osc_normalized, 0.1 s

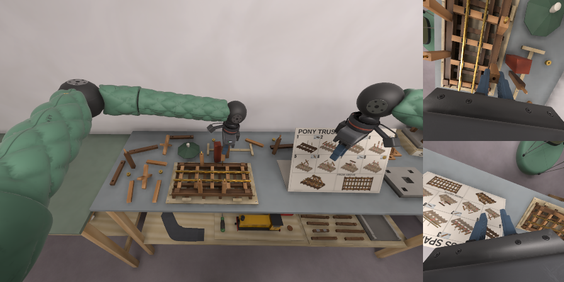R 542 -428 1162, 0 0 -100, -54 84 0, 30. L 681 -47 1030, -1 15 -99, 100 1 0, 17. Base. Head 1 43. Camera 146 -4 1592, 73 2 -69, 3 -100 0

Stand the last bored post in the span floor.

[0.000, 0.000, 0.000, 0.000, 0.000, 0.000, 0.46, -0.001, 0.000, -0.055, 0.000, 0.000, 0.000, 1.00, 0.000, 0.000, 0.000, 0.000, 0.000]
